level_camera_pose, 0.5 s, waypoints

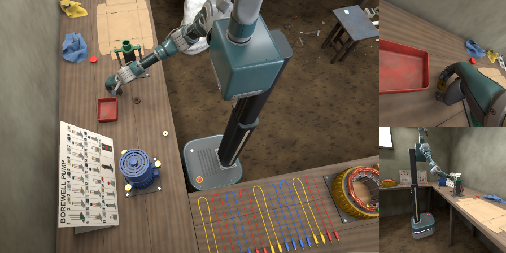R -377 1221 790, 1 100 -1, -92 1 40, 36, tips 15 22 124, 23 72 126, 7 73 125, -10 40 66, -21 39 59. Base. Camera 2036, 2 90 43, 100 -3 0
R406805448501600499408501540036t500500500i500500500m500500500r500500500l500500500 B500500500

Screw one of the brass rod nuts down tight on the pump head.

R405805448501600499408501540036m499500501r500501500l500500501
